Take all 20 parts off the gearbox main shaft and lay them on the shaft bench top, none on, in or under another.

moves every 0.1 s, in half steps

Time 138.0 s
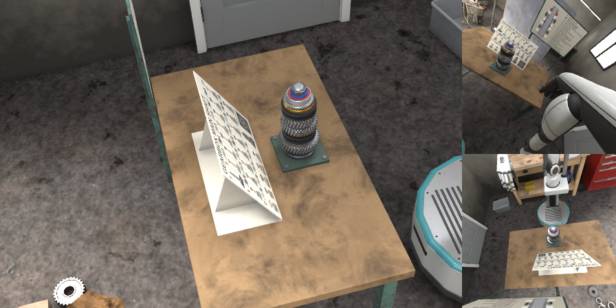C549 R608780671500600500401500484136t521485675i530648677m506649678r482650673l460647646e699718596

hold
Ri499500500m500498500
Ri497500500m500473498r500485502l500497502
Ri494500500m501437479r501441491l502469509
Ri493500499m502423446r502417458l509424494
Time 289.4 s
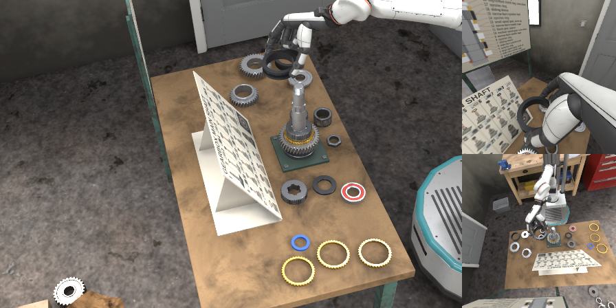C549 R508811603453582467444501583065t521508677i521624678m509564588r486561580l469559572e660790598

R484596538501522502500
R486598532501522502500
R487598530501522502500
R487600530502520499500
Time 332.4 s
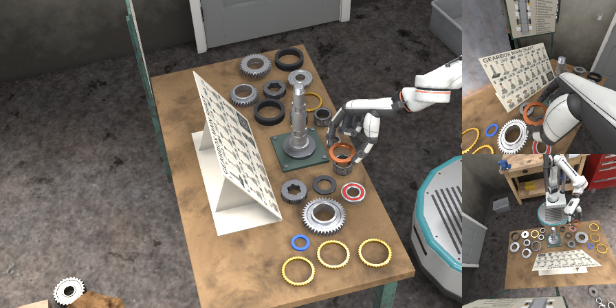C549 R549834531458582461432499573043t521523677i522609678m509564589r486560580l469559572e689782591

R543570429
R543570429
R543570429
R540576432500500500500
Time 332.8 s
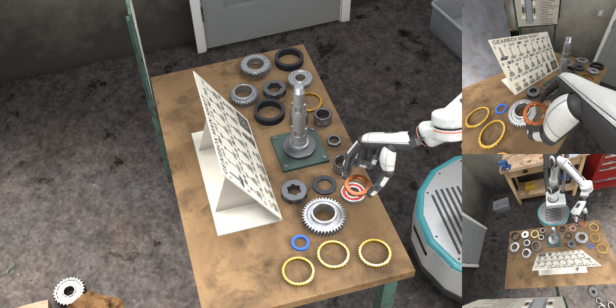C549 R559850515458582461432499573043t521523677i522609678m509564589r486560580l469559572e687782587

R534582442
R529588452
R520590470t504532494
R510580487
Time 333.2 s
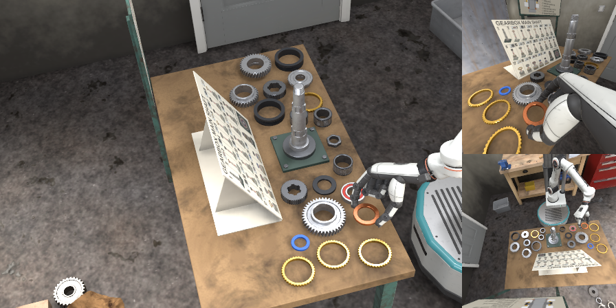C549 R564870506457582462432499574043t522523677i522609678m509564589r486560580l469559572e683784581

R504554498497500499500
R502528504
R502510504
hold
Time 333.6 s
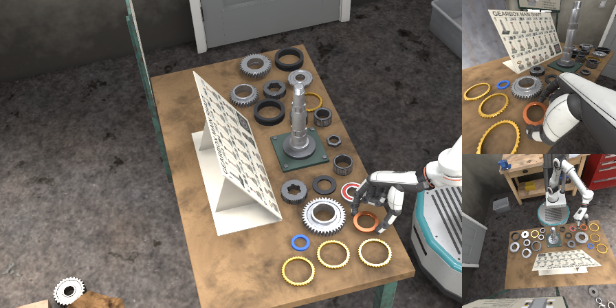C549 R564876505457582461432500574042t523523677i522609678m509564589r486560580l469559572e681785578

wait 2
Rt501516498i501484498
R499494503t501500500i500499500
Rt500499500i500501500
R501492502t500499500i500501500
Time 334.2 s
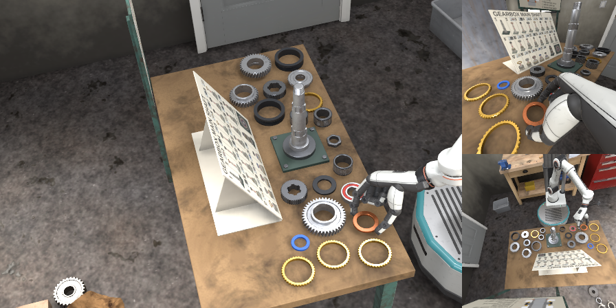C549 R564876505458582461432500574045t523521677i522610678m509564589r486560580l469559572e681785578

R503480503t500499500i501502500
R503462503t499496500i500504500m500499503r500499502l500499502
R507436506t499493500i500508500m500499508r500499505l501498505
R510414509i499506500m500499508r500499505l502496506
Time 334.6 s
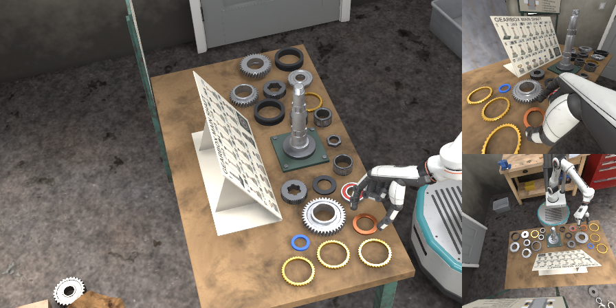C549 R564868506457582461433500574050t522517677i522615678m509563593r486559582l469558574e683784581

R519404514m500500509r500498509l501498507
R528410519m500499508
R534414522m500499506r500499507l500500504
R534418524m500499504r500500503
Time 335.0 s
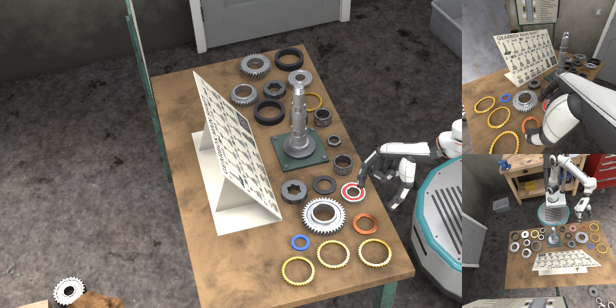C549 R570848509457582461432500574055t522514677i521618678m509562604r486557591l469556582e691782589

R529438522r500500503l501500502
R520460515l501500502
R510480509
hold
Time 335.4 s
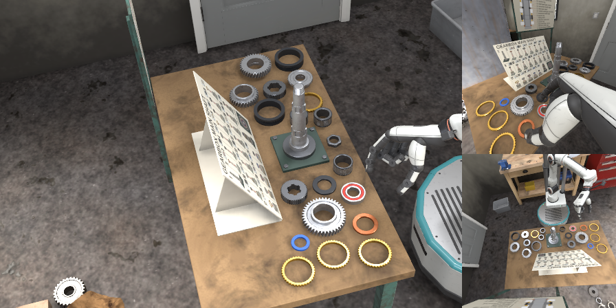C549 R574838513457582461432500574055t522514677i521618678m509561605r486557594l470556584e695781593

hold
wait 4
R499500503
hold
hold
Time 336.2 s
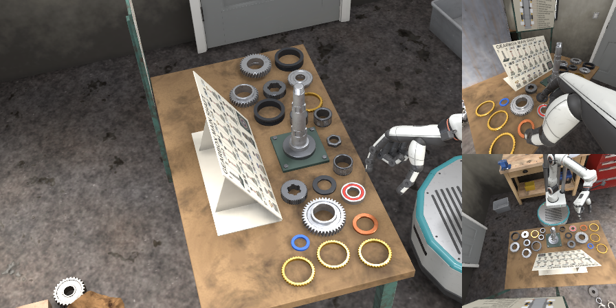C549 R574838513458582461432500574055t522514677i521618678m509561606r486557594l470556584e695781593

hold
hold
hold
hold
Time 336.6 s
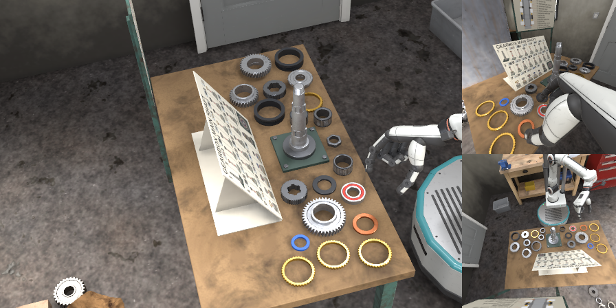C549 R574838513457582461432500574055t522514677i521618678m509561606r486557594l470556584e695781593

hold
hold
hold
hold
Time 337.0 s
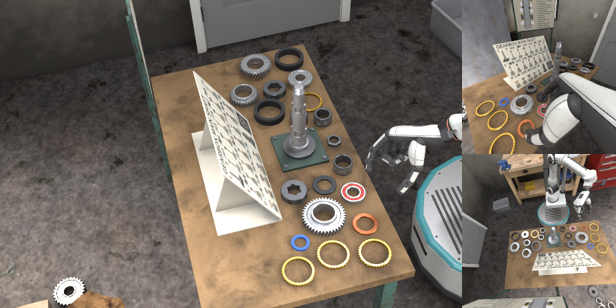C549 R574838513457582461432500574055t522514677i521618678m509561606r486557594l470556584e695781593

done
